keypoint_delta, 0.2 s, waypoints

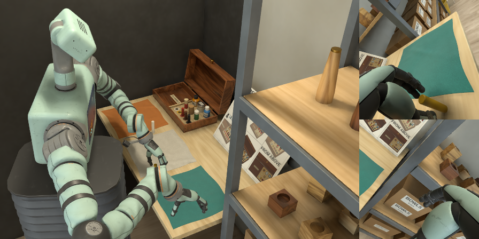R 32 1016 894, 0 100 0, 97 0 23, 81, tips 13 -10 103, 18 89 104, 3 90 105. L -93 1155 1262, 0 100 0, -88 0 48, 33, tips 13 -17 104, 18 -62 105, 3 -62 105. Base. Camera 1218, 0 59 81, 100 0 0

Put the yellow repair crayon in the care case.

R500500500t500500500i500500500m500500500 L500500500496500503504500498t500500500i500500500m500500500 B500500500
